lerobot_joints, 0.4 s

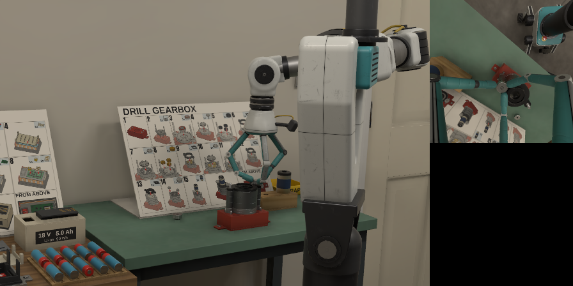R joints 78 110 -88 127 -93 79 140, 252 -443 85, 0 0 -100, 54 84 0, 22, tips 0 -18 167, 16 9 168, -11 13 167. Torso joints 385. Base. Camera -153 1188 500, 30 -94 -18, -95 -31 4
{"j1.pos": 78.3, "j2.pos": 110.1, "j3.pos": -88.2, "j4.pos": 127.1, "j5.pos": -93.1, "j6.pos": 78.7, "j7.pos": 140.4, "grip.pos": 13, "thumb_x.pos": 0.0, "thumb_y.pos": -17.6, "thumb_z.pos": 166.8, "index_x.pos": 16.1, "index_y.pos": 9.2, "index_z.pos": 167.6, "middle_x.pos": -10.6, "middle_y.pos": 12.7, "middle_z.pos": 166.8, "t1.pos": 385.1, "forward.pos": 0.0, "left.pos": 0.0, "turn_left.pos": 0.0}

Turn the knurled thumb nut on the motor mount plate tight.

{"j1.pos": 78.5, "j2.pos": 109.5, "j3.pos": -86.9, "j4.pos": 127.2, "j5.pos": -92.6, "j6.pos": 80.5, "j7.pos": 139.6, "grip.pos": 20, "thumb_x.pos": 0.0, "thumb_y.pos": -23.6, "thumb_z.pos": 166.8, "index_x.pos": 21.2, "index_y.pos": 12.2, "index_z.pos": 167.1, "middle_x.pos": -19.1, "middle_y.pos": 13.9, "middle_z.pos": 166.9, "t1.pos": 385.0, "forward.pos": -0.1, "left.pos": 0.1, "turn_left.pos": 0.0}
